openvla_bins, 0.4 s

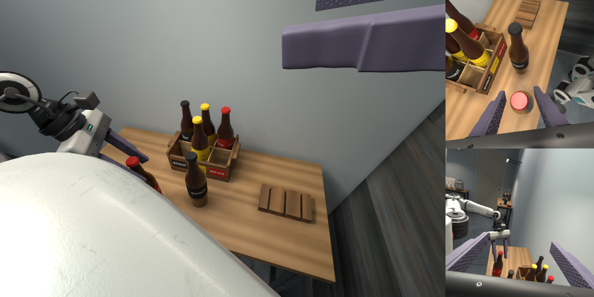R 82 -114 155, -86 -18 48, 45 -71 55, 128. L -210 52 466, 46 54 70, 18 71 -68, 58. Base. Camera 1367, 0 -69 -73

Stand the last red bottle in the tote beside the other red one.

128 128 128 128 128 128 255 128 128 128 128 128 128 0 128 128 128
